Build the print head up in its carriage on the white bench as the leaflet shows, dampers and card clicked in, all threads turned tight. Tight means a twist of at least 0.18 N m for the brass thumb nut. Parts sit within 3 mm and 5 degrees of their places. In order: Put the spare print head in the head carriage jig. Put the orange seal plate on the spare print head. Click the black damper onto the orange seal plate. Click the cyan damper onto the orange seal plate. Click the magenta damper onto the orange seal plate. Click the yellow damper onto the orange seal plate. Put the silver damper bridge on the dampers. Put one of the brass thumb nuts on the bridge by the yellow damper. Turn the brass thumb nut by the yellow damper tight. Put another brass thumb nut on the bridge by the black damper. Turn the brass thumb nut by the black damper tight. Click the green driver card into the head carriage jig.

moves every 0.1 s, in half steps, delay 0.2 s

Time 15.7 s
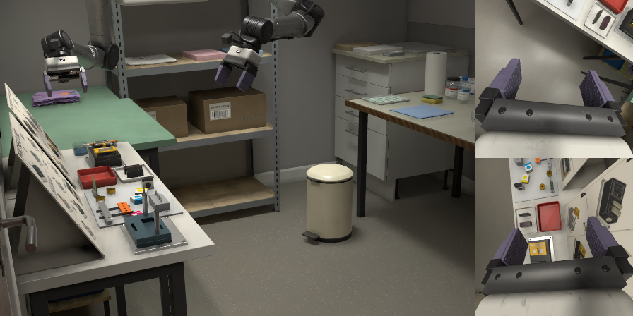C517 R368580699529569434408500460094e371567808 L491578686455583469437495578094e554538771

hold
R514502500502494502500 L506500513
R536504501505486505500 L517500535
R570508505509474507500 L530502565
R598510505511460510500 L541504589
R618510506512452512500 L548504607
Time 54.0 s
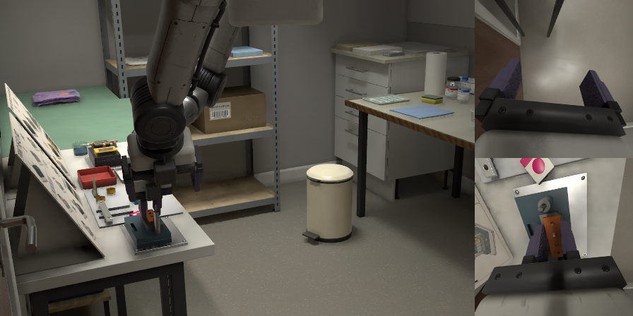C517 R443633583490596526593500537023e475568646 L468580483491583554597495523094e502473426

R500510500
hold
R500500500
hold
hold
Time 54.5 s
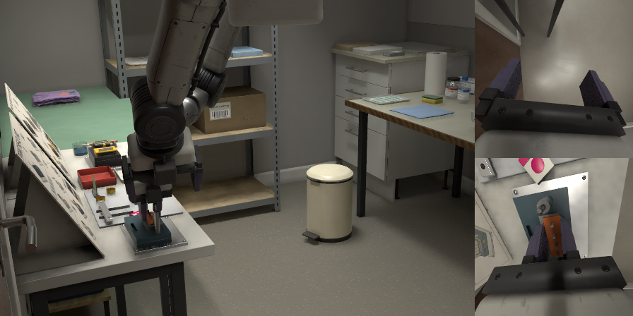C517 R443634583490596526593500537023e475568646 L468580483491583554597495523094e502473426

hold
hold
hold
R500500500500500500510
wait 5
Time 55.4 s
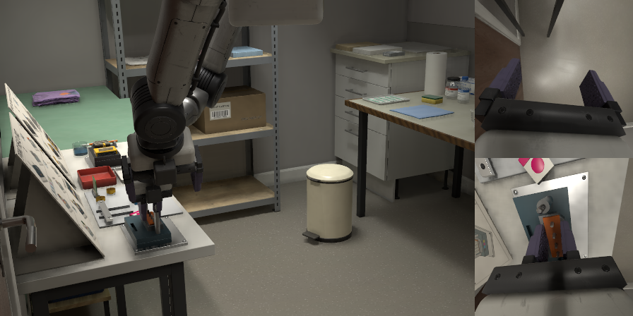C517 R443634583490596526593500537027e475568646 L468580483491583554597495523094e502473426

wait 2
R500478500
R500454500
R498432501
R498428505
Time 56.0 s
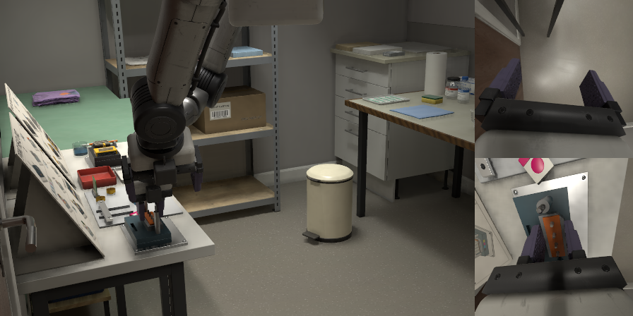C517 R444633583490596526593500537033e475568646 L468580483491583554597495523094e502473426

R496436520493500499500
R493452544482500500504
R486468579471498505500
R478476605464498513508
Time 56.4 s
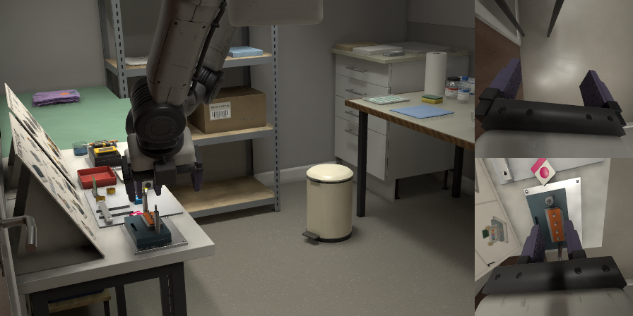C517 R443619584490597523593501538033e473566651 L468580483491583554597495523094e502473426

R476486622467498519500
R475494629475500521506
R474502631484502512500
R477508632489504501504
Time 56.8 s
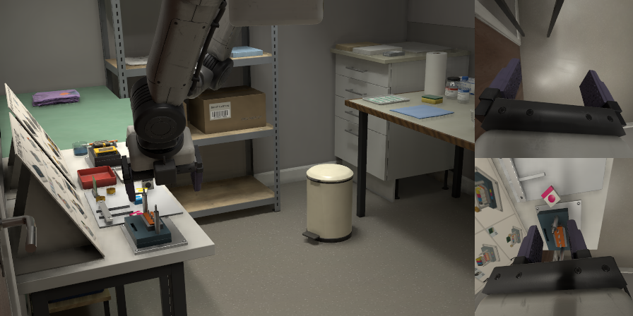C517 R439613604482598502592516537041e480560678 L468580483491583555597495523094e502473426

R478516631488502486500
R484524629481500471500
R485532623473496460500
R487540618465496457500
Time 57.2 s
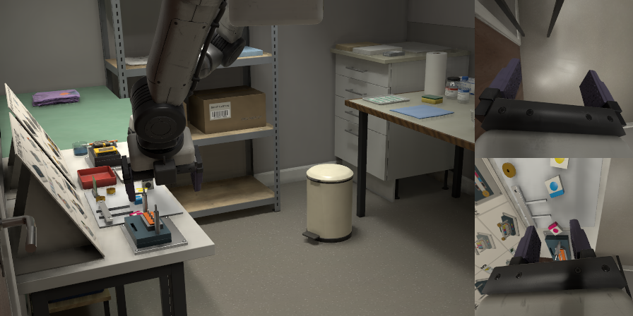C517 R434615631481598492592521534048e487547699 L468580483491583555597495523094e502473426

R486548598465496466500
R490554574471498478500
R495554540483498488500
R500544518
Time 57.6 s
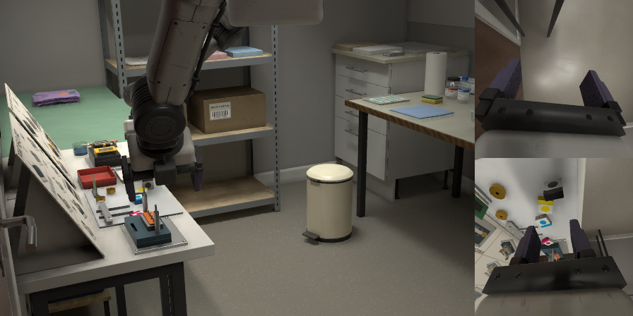C517 R430623655508595471594502533048e486538707 L468580483491583555597495523094e502473426

R499526503500500500500
hold
hold
hold
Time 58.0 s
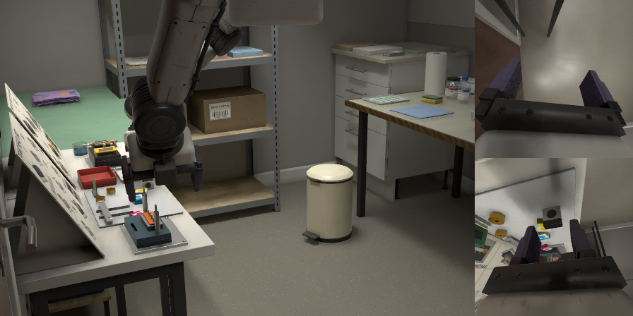C517 R429632661513592464594500534048e485542703 L468580483491583554597495523094e502473426

R499518498502496499500
R498536496502492499500
R497544495
R499538498
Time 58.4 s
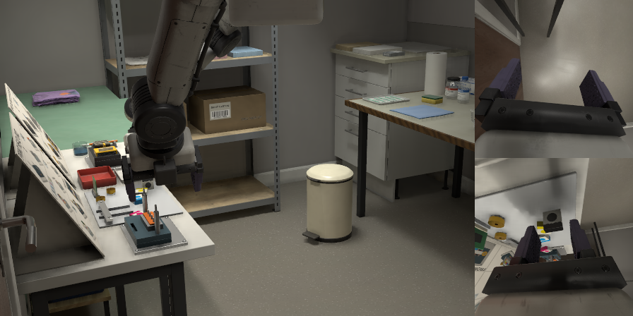C517 R429634661514593465594500535048e485542702 L468580483491583555597495523094e502473426

R501524502
hold
hold
R500498500501500502460
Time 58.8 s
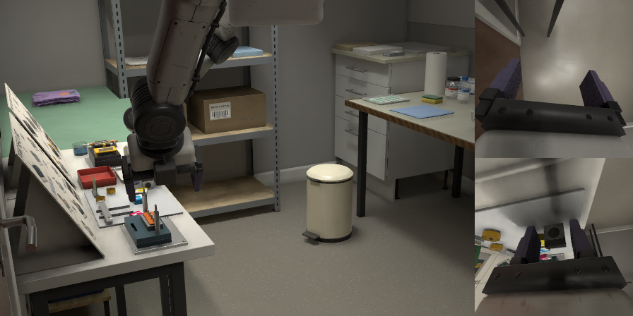C517 R429641660514593465593499537048e483547697 L468580483491583554597495523094e502473426

R500500500501500502460
R500500500500500500460
hold
R498500501500500500460
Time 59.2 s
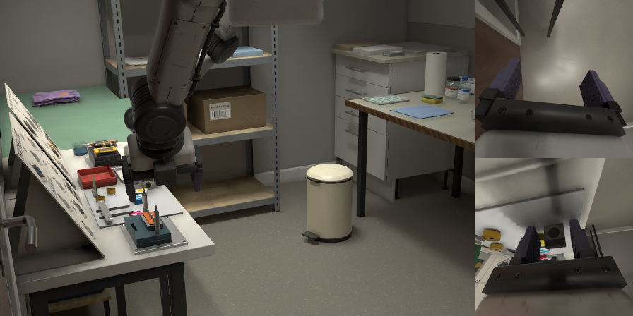C517 R429641660514593466593500537046e483547698 L468580483491583554597495523094e502473426

R500500500500500500467
hold
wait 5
R500478500
R501458497
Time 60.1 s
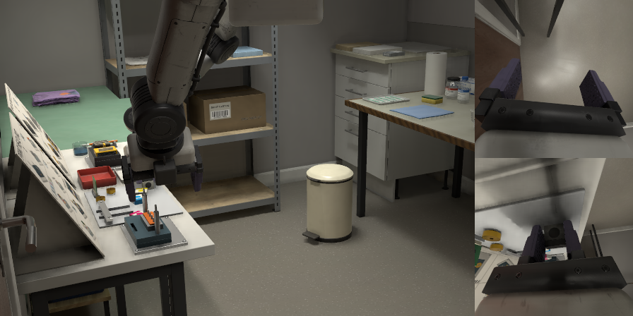C517 R429641660514593465593500537031e483547698 L468580483491583554597495523094e502473426

R502452490
R508460471502500504500
R520466441512502514500
R532470417521506530500
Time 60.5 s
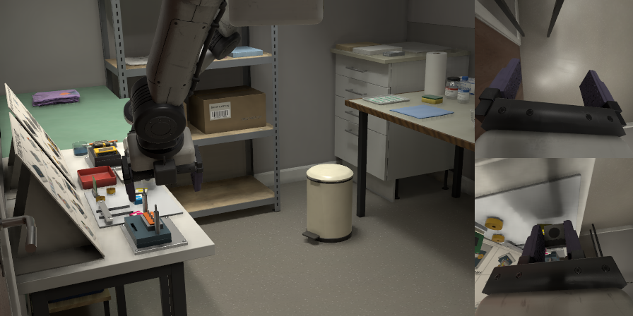C517 R429634660514593466593500537031e484543701 L468580483491583555597495523094e502473426

R537474403526510539500e526508503
R535480404528512542500
R533480401521510534500
R544484382503502510500
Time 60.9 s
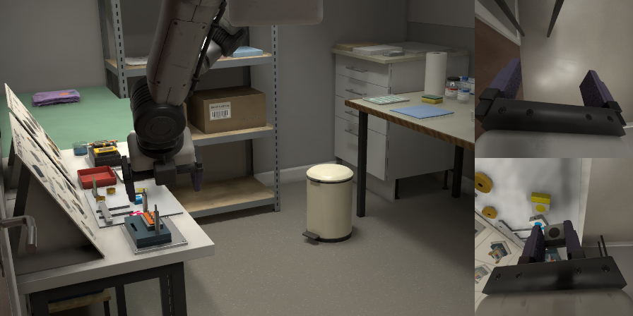C517 R435628645496597478593512534031e489543704 L468580483492583554597495523094e502473426

R550486368487496482500
R553492360472488458500
R550494359467486452500
R539496367475490463500
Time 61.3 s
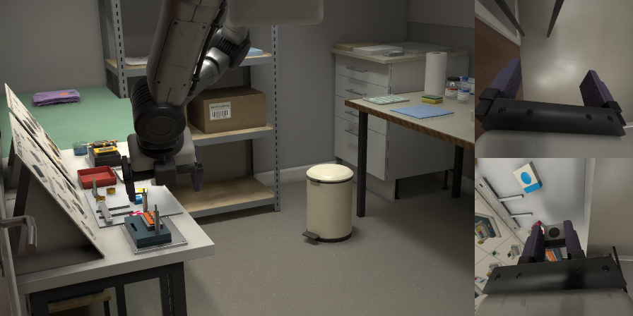C517 R444624621487598482593519533031e491552695 L468580483491583554597495523094e502473426

R524500378486494480500
R506504394
R489506414
R476508434
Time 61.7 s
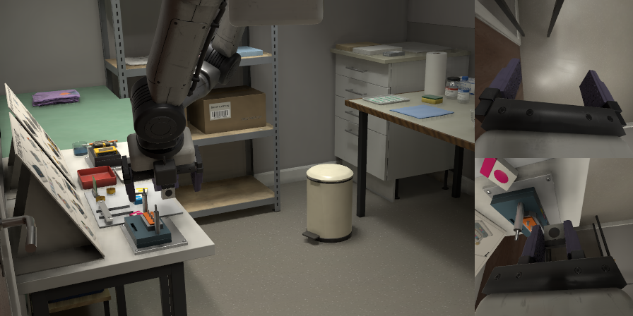C517 R453623594513593466593501538031e483560680 L468580483491583554597495523094e502473426

R470508453
R468508471
R473506482
hold
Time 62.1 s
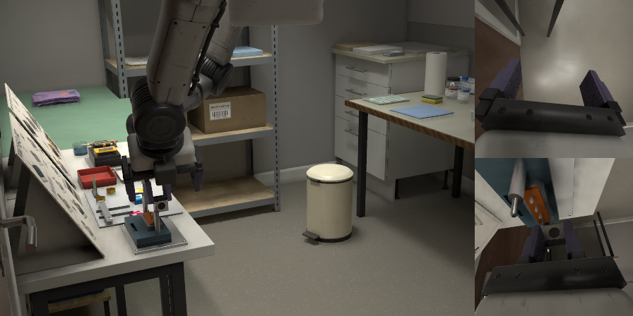C517 R449625579514593466592500538031e478564666 L468580483491583554597495523094e502473426

hold
hold
hold
hold
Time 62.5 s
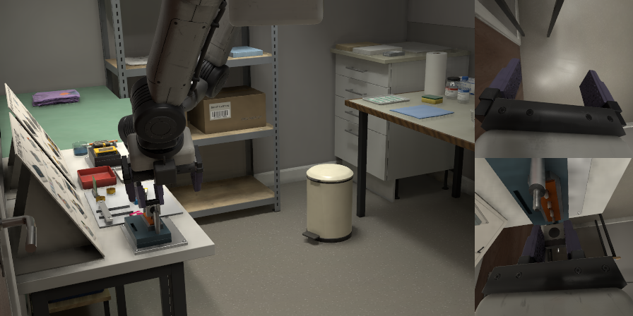C517 R446626576514593466592500538031e476565663 L468580483491583554597495523094e502473426

R498502501499500498500
R498504501498502496500
R497506499
R502510499
R502510499
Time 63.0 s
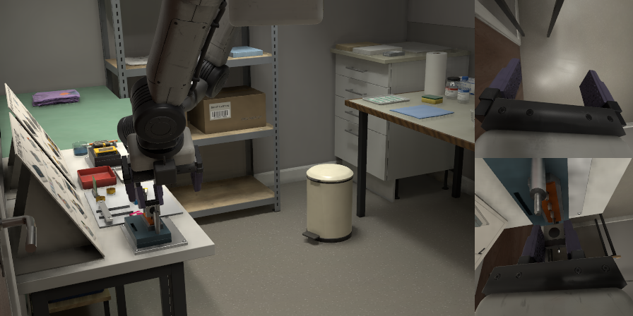C517 R446626577515592465593499537031e476565663 L468580483491583554597495523094e502473426

R500510500
R500512500
R500512500
R500512500
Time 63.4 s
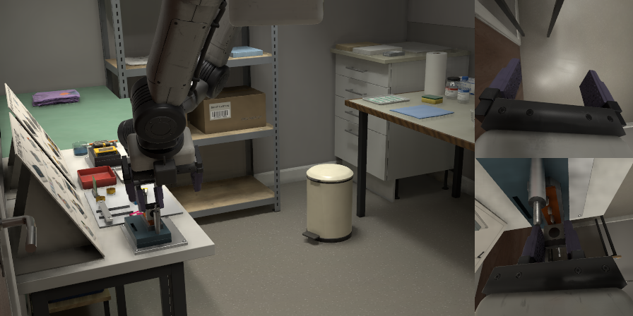C517 R446629576515592465593499537031e476565663 L468580483491583554597495523094e502473426

R500510500
R501512502
R501518502
R501522502
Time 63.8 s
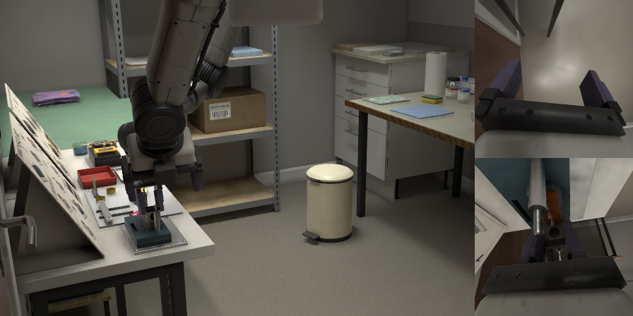C517 R446630576515592464593499537031e477565662 L468580483491583554597495523094e502473426

R500500500500500500500
hold
hold
hold
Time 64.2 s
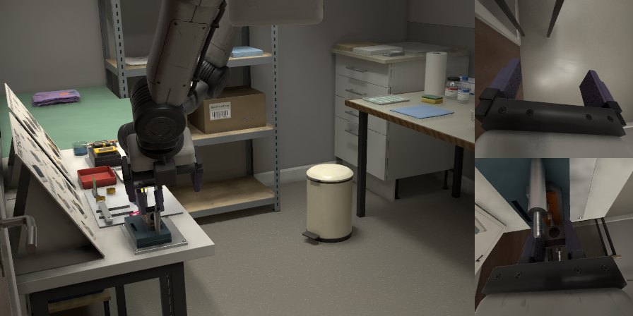C517 R446630576515592464593499538031e477565662 L468581483491583554597495523094e502473426

R500502500500500500500
hold
R500500500500500500510
hold
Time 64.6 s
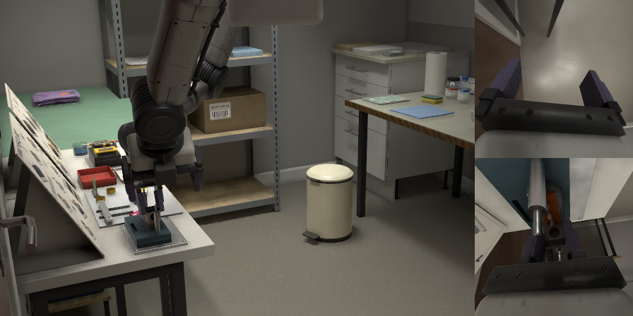C517 R446630576515592465593499538031e477565662 L468580483491583554597495523094e502473426

hold
hold
hold
hold
hold
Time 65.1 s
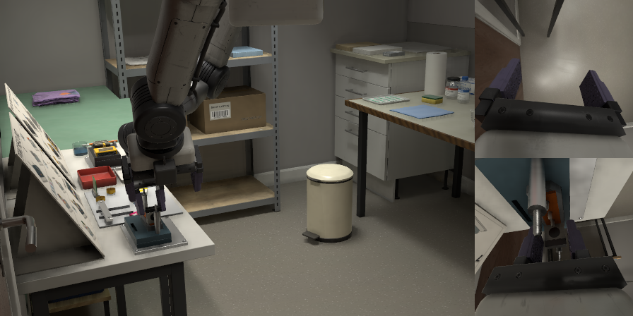C517 R446630576515592465593499538041e477565662 L468580483491583554597495523094e502473426

hold
R499482503
R497466508504500503500
R487458531513500513500
R478464558525500528503
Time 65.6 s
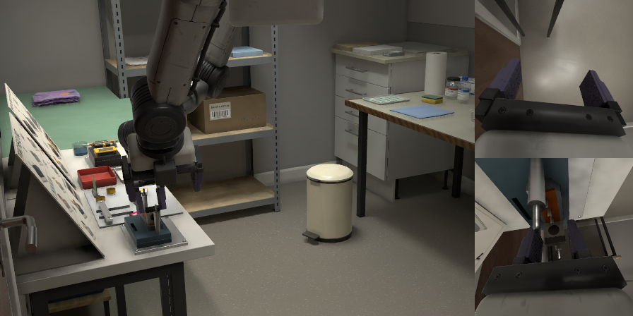C517 R446628577515592465593500538041e476565662 L469580483491583554597495523094e502473426

R466474593534500546500
R457484615535498556506
R452494629528494542500
R456502631521490521500
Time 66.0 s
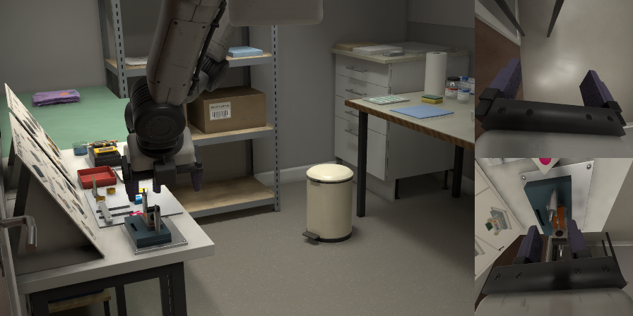C517 R440621591491598482591515539045e476561671 L468580483491583554597495523094e502473426

R458514635533490499500
R466526633547494486500
R467536613552498488500
R474542591547500497503
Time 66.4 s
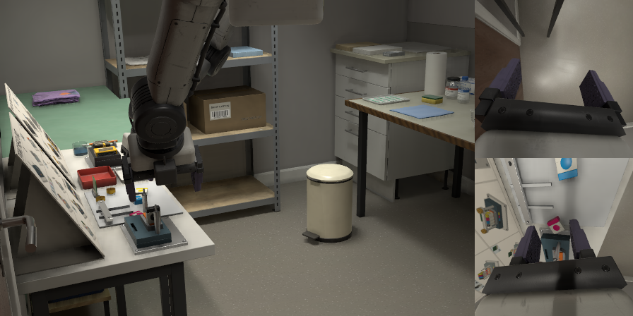C517 R431622618480598503586516548047e477553686 L469580483491583555597495523094e502473426

R486544554531500500500
R495538525
R498524505503500501500
R500510500
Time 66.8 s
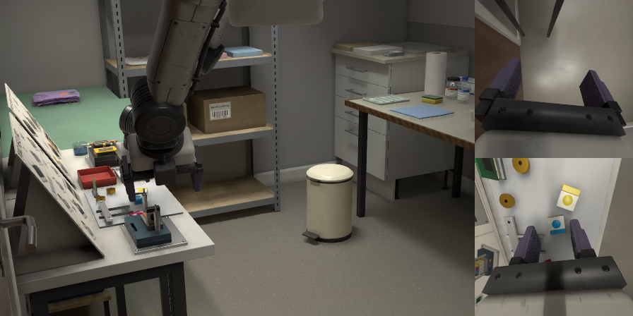C517 R426631634483594529586500551050e472552685 L468580483491583554597495523094e502473426

hold
hold
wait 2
R501518502502498499500
R501536502502496499500
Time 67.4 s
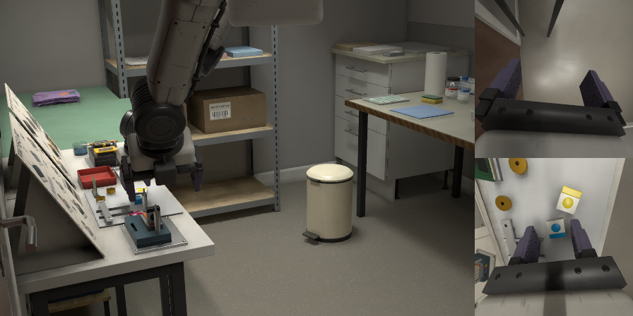C517 R426633635482594529586500551050e473553683 L468580483491583554597495523094e502473426

R502544499
R501538497
R500524500
hold
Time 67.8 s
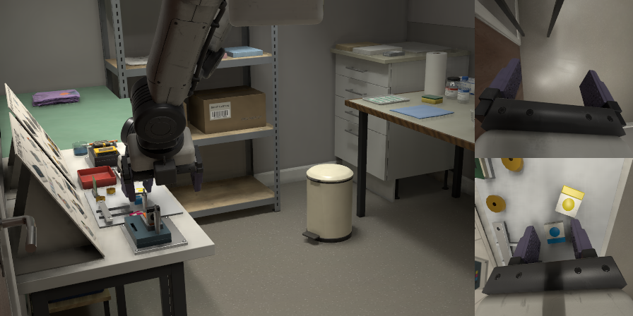C517 R426639635482594530585499552050e473555681 L468580483491583554597495523094e502473426

R500500500
R500500500500500500460
R500500500500500500460
R500500500500500500460
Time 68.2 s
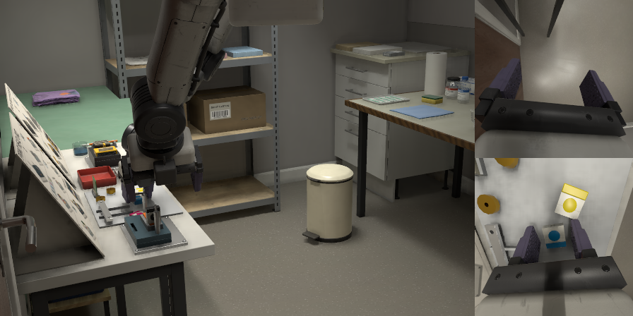C517 R426642635482594530585500552050e473556679 L468580483491583554597495523094e502473426

hold
hold
R500500500500500500460
R500500500500500500465
hold
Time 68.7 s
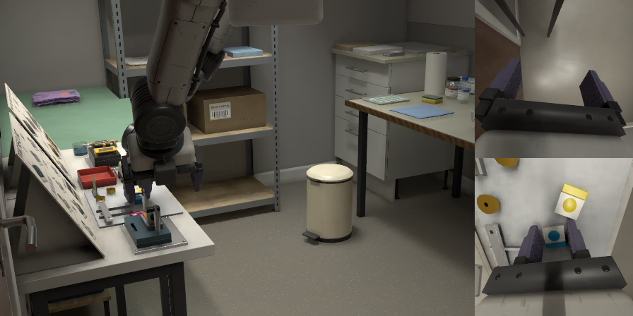C517 R426642635482594530585500552035e473556679 L468580483491583554597495523094e502473426

hold
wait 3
R501486497500496500500
R505472493500488500500
R514472484499472498500
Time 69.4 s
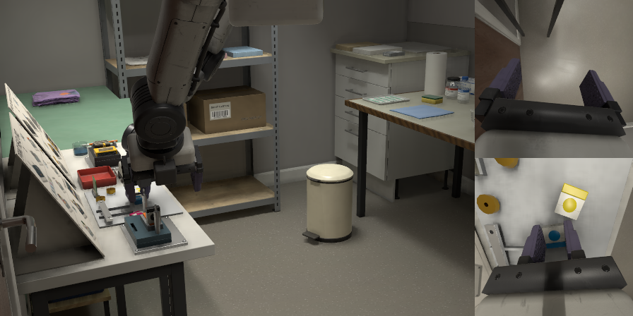C517 R426642635482594530585500553032e473556679 L468580483491583554597495523094e502473426

R525486474499458498500
R527504469498456501500
R521516474499462503500
R513522485500478500500
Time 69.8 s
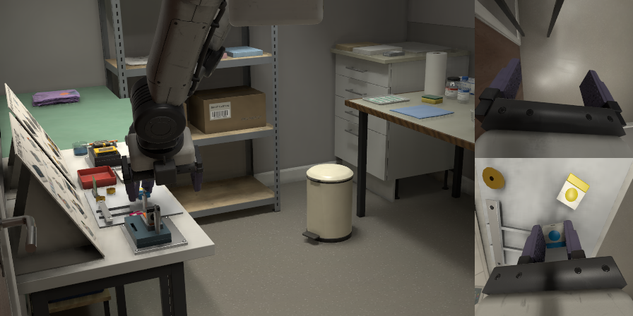C517 R430637631477594525571499570032e473554683 L468580483491583555597495523094e502473426

R504522496500492500515
R500514500
hold
R500500500
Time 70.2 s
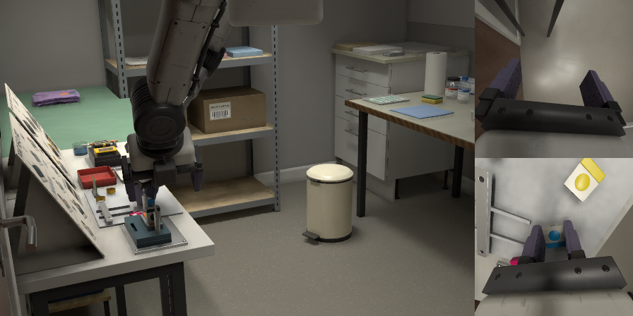C517 R432642628473594521561500579032e474554682 L468580483491583554597495523094e502473426

hold
hold
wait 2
R502500499513500513500
R504500498527500531500
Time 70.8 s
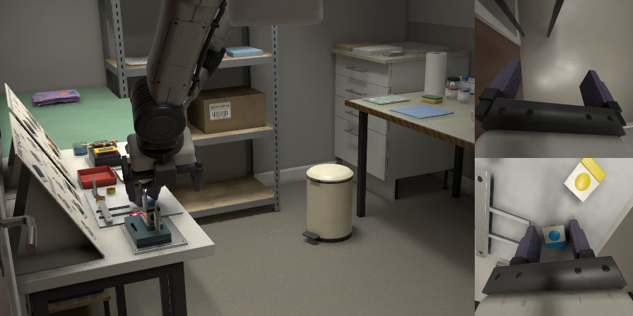C517 R432642628473594521561500579047e474555681 L468580483491583554597495523094e502473426

R508498494541500551500
R506494495549500563500
R505494493543500555500e510536435
R505496493531500540460
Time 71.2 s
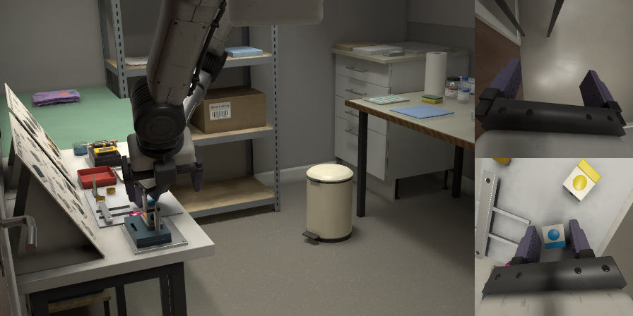C517 R433642628455582536561499579047e476559676 L468580483491583554597495523094e502473426

R499496498518500522460
R502500499506500508460
hold
R500500500500500500462
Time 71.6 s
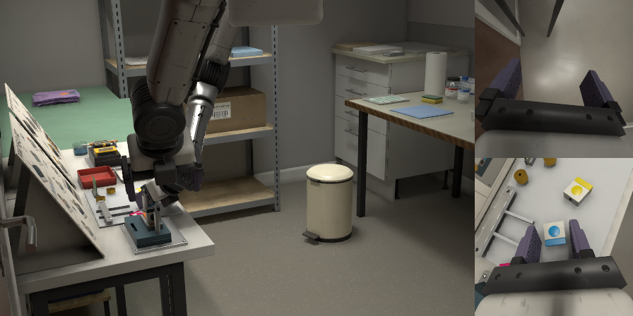C517 R434641627434555552562500579047e478564666 L468580483491583554597495523094e502473426

hold
hold
hold
hold
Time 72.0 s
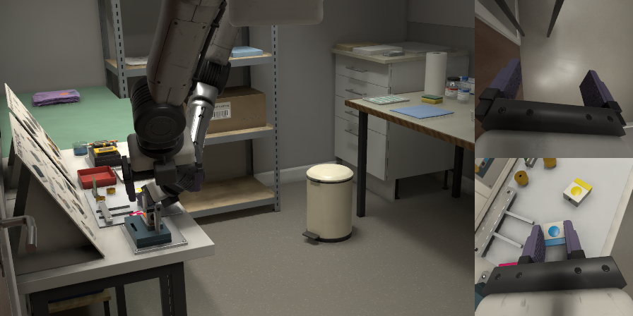C517 R434641627434554552562500579031e478565666 L468580483491583554597495523094e502473426

hold
R502482495496500497500
R504462487488500495500
R513452473466502486500
R524454459445506474500
R534460447429510464500
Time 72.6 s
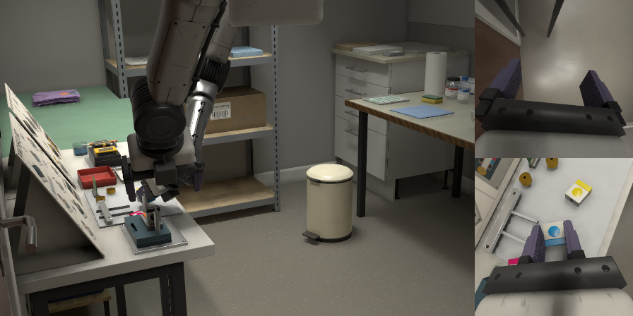C517 R434636625436559548562503579031e478563668 L468580483491583554597495523094e502473426

R538468441423512458500e513472558
R541476439423516453500e512474550
R542480437425518448500
R542484432427520443500
